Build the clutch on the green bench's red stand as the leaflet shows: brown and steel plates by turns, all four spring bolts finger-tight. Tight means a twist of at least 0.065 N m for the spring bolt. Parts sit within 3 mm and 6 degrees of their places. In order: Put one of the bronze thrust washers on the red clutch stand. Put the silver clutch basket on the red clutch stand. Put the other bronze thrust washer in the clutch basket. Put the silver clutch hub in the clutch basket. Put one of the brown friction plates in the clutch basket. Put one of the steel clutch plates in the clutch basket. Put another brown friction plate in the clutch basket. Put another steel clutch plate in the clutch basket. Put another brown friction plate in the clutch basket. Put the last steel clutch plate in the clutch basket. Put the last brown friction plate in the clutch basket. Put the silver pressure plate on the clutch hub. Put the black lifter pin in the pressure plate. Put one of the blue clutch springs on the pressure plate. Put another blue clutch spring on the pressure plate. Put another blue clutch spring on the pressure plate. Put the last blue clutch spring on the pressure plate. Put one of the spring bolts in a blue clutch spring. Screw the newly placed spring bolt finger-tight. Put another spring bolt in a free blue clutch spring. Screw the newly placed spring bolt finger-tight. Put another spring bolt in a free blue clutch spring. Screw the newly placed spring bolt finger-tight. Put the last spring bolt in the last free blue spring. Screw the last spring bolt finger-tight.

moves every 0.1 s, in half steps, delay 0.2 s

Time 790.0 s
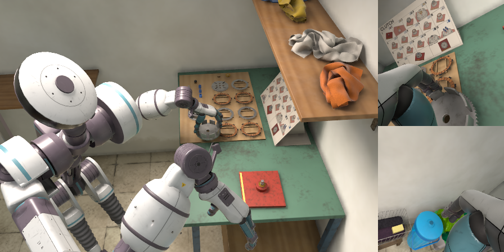C544 R520721378501600500575499434119t521486652i530630654m506630655e425723328 L513812571501600500405501468113t521508653i534373654m509375655e378796582

L574488415501524498500
L572486414501526498500
L571488413500528500500
L569486412498528499500
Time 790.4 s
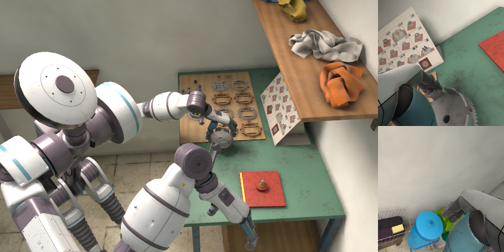C544 R520721378501600500575499434119t521486652i530630654m506630655e425723328 L528810554501600501401501484113t521508653i534373654m509375655e399798588

L567486411498528499500
L565486410499526497500
L564486409501526498500
L561486405498526499500
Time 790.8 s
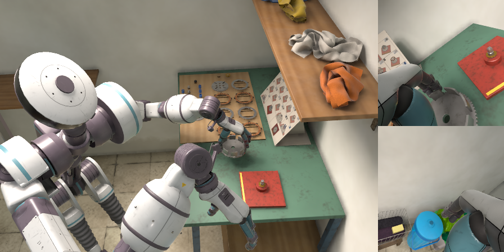C544 R520721378501600500575499434119t521486652i530630654m506630655e425723328 L542808536500600501400500504113t521508653i534373654m509375655e421797591

L559486405498526499500
L556490405498524499500
L556490407499520497500e601476488
L549492411498518499500
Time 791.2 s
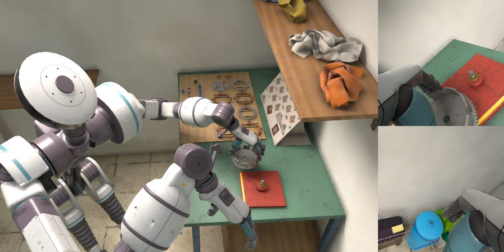C544 R520721378501600500575499434119t521486652i530630654m506630655e425723328 L554806517501600502402500522113t521508653i534373654m509375655e444794591

L544494417498516499500
L535496428498510499500t501475503i499515503m499513500
L530498439498506499500
L522500449
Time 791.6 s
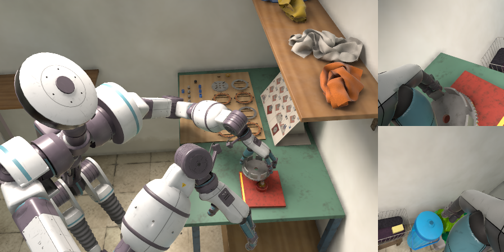C544 R520721378501600500575499434119t521486652i530630654m506630655e425723328 L564805499501600502406500534113t521508653i534373654m509375655e464789588

L519502460
L511504474
L506504485
hold
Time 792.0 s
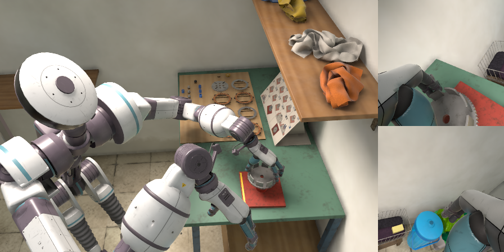C544 R520721378501600500575499434119t521486652i530630654m506630655e425723328 L569805490501600502406500535113t521509653i534374655m509375655e474787584

L501500498
hold
hold
hold
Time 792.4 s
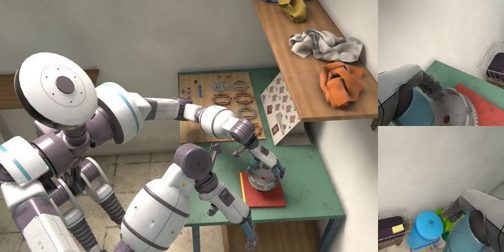C544 R520721378501600500575499434119t521486652i530630654m506630655e425723328 L569806488501600501406501535113t521509653i534374655m509375655e475787583

hold
L498500499
L498502499500502500500
L500506500
L500506500
L500506500
